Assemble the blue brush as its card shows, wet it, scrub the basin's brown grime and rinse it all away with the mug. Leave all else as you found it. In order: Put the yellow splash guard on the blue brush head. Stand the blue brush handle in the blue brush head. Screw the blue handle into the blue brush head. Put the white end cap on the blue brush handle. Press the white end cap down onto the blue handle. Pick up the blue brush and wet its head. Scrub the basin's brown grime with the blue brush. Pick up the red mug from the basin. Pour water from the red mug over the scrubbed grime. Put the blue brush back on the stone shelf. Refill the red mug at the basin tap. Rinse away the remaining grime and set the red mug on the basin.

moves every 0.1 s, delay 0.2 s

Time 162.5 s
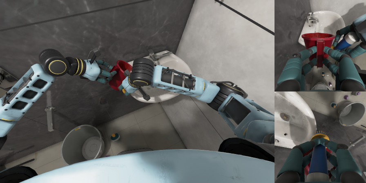C559 R492613328474591534427505432000t519495627i519505629m481512629r481485630e579585298 L472599339560570539551504414011t518513631i519487631m481486631r481513630e393582260

R527502502 L532496511490505509500
R527502502 L533495511489505510500
R526501502 L532495511490505510500
R522501501 L530495509490504510500
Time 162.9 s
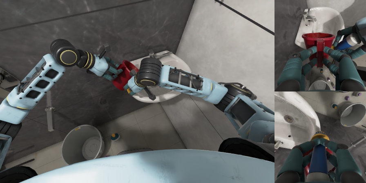C559 R499614329475591534426505433000t519495627i519505629m481512629r481485630e585584296 L480599342556577530548500412011t518513631i519487631m481486631r481513630e401582271

R519501501 L527496508491503510500
R513502501 L521497507493502510500
R508502502 L516498506494501509500
R505503501 L512499505495501509500
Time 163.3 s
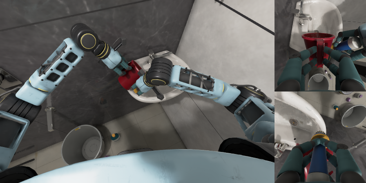C559 R506614329475591534426504433000t519495627i519505629m481512629r481485630e592583293 L490598345548586518544495410011t518513631i519487631m481486631r481513630e413578284

R504502501 L511499504495500509500
R504502501 L511499504495500509500
R503501501 L511499504495500508500
R503500501 L509498504496500507500
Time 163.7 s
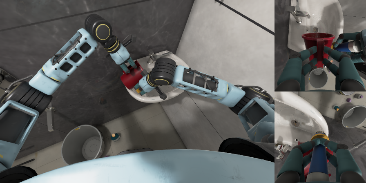C559 R509615330475591534426505433000t519495627i519505629m481512629r481485630e595582291 L495598348538592512543494410011t518513631i519487631m481486631r481513630e422573291

R502499501 L507498503497500506500
R502498500 L506497502497500505500
R501498500 L506497501497500505500
R501497500 L505496501497500505500
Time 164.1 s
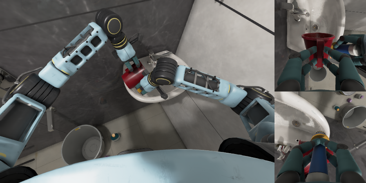C559 R510616331475591534426505433000t519495627i519505629m481512629r481485630e596582291 L498598349530595507544493410011t518513631i519487631m481486631r481513630e428569294

R502497500 L506496501498501505500
R502497500 L506496501498501505500
R502497501 L506496501498500504500
R502497501 L505496501497500504500
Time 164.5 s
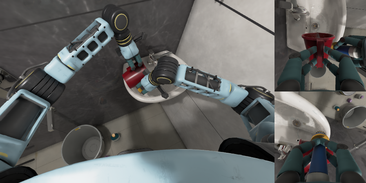C559 R511615331475591534426505433000t519495627i519505629m481512629r481485630e596581291 L500598351525597504544493411011t518513631i519487631m481486631r481513630e433566296

R502497501 L505496502497500504500
R501497500 L505496502497500505500
R501497500 L505496501498500504500
L503497500498500503500
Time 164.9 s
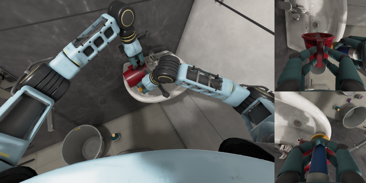C559 R512614332475591534426505433000t519495627i519505629m481512629r481485630e597581291 L502597352520598502544492411011t518513631i519487631m481486631r481513630e438563298

R500498499
hold
hold
L499498498500500500500
